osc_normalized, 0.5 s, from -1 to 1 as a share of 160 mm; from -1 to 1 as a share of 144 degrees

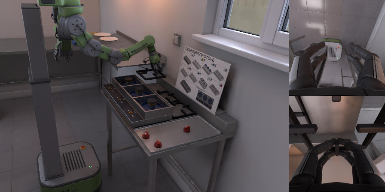R 711 -73 133, 36 0 -93, 1 100 0, 0, tips 18 -7 146, 18 8 146, -18 10 145, -18 -9 145. L 91 454 121, 0 0 -100, 100 6 0, 60, tips 18 38 147, 18 -38 146, -18 -38 146, -18 38 146. Base. Camera -150 -1539 728, 41 80 -43, 90 -44 5

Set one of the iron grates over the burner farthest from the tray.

[-0.655, -0.038, 0.055, 0.000, 0.003, 0.001, 1.00, 0.000, 0.000, 0.000, 0.000, 0.000, 0.000, 0.000, 0.000, 0.000, 0.000, 0.000, 0.000, -0.002, 0.000, 0.000, 0.000, 0.000, 0.000, 0.05, 0.000, 0.000, 0.000, 0.000, 0.000, 0.000, 0.000, 0.000, 0.000, 0.000, 0.000, 0.000, 0.000, 0.000, 0.000]
